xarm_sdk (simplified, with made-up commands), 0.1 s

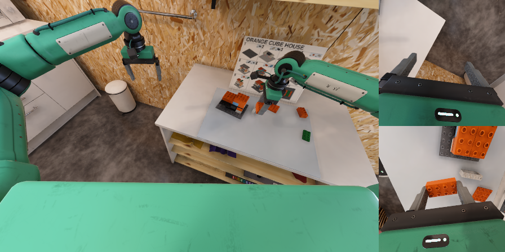R 549 -336 128, 0 0 -100, 97 -26 0, 63. L 621 199 235, 0 0 -100, 0 100 0, 110. Base. Camera 127 0 574, 57 1 -82, 1 -100 0
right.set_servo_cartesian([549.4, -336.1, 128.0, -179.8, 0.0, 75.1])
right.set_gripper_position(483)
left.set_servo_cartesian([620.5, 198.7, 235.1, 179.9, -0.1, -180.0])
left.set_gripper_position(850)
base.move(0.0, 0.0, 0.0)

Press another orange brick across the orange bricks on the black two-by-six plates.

right.set_servo_cartesian([593.9, -300.0, 134.9, -180.2, -0.2, 68.6])
right.set_gripper_position(406)
left.set_servo_cartesian([620.4, 198.7, 235.1, 180.0, -0.1, -180.0])
